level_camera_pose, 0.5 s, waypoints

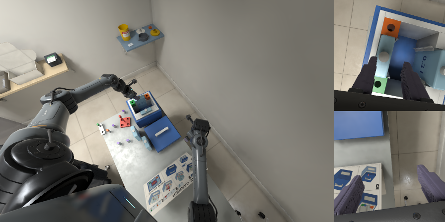R 166 781 191, -2 100 3, 78 -1 63, 94. L -248 831 523, 31 93 19, 54 -1 -84, 44. Base. Camera 1073, 0 91 43, 100 0 0
R542695298498600503578499563094 L438708381531593519554499416044 B500500500

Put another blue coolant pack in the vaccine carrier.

L444701352519593532587499450044
